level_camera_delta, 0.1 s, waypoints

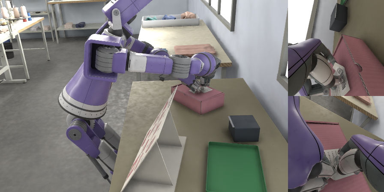R 293 700 1512, -14 99 -8, 13 10 99, 0, tips 19 63 108, 21 43 64, 6 40 64, -10 38 59. L 252 682 1488, 57 79 25, -55 13 82, 14, tips 15 -27 124, 16 -68 124, 7 -44 69, -10 -41 64. Base. Camera 1579, -2 43 90, 100 5 0

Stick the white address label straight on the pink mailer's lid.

R499507499498500501500t499496503i500498500m500499500r500500500 L500497499500500499507t501502500i498489500m499500503r500500500 B500500500
